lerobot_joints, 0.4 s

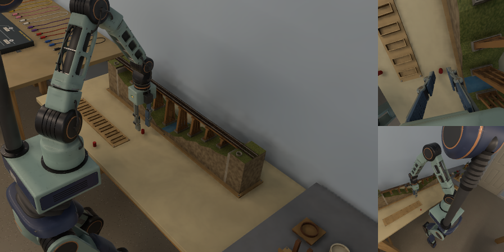R joints -27 29 -12 119 10 32 -81, 430 126 52, 0 0 -100, 100 0 0, 37. Torso joints 336. Base. Camera -370 -1013 1112, 54 58 -61, 76 -65 6
{"j1.pos": -27.5, "j2.pos": 29.3, "j3.pos": -11.7, "j4.pos": 119.1, "j5.pos": 10.5, "j6.pos": 32.3, "j7.pos": -81.5, "grip.pos": 27, "t1.pos": 336.5, "forward.pos": 0.0, "left.pos": 0.0, "turn_left.pos": 0.0}

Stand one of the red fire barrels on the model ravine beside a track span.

{"j1.pos": -27.8, "j2.pos": 32.2, "j3.pos": -11.8, "j4.pos": 119.4, "j5.pos": 12.6, "j6.pos": 29.5, "j7.pos": -83.1, "grip.pos": 27, "t1.pos": 336.6, "forward.pos": -0.1, "left.pos": 0.1, "turn_left.pos": 0.0}
